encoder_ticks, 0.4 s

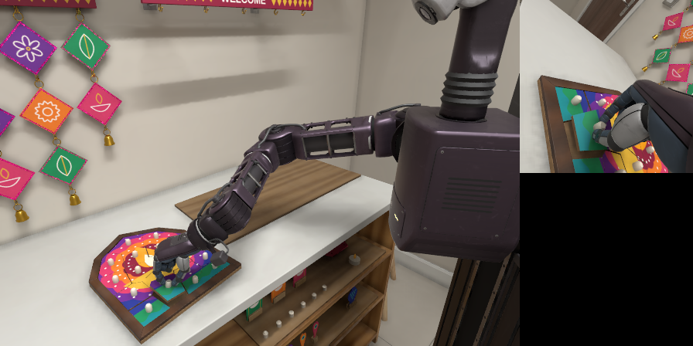R joints 81 10 -100 95 28 -69 85, 548 110 805, 23 4 -97, 93 28 24, 4, tips 13 27 104, 13 49 105, 5 37 61, -8 34 54, -18 33 48. Torso joints 552. Base. Camera 239 533 1255, 23 -89 -40, -97 -24 -3
2968,2166,910,3125,2367,1268,3010,4,13,27,104,13,49,105,5,37,61,-8,34,54,-18,33,48,552,0,0,2048

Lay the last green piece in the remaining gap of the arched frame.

2956,2165,907,3122,2354,1271,3014,1,13,28,104,14,48,104,5,37,60,-8,34,54,-18,33,48,552,0,0,2048
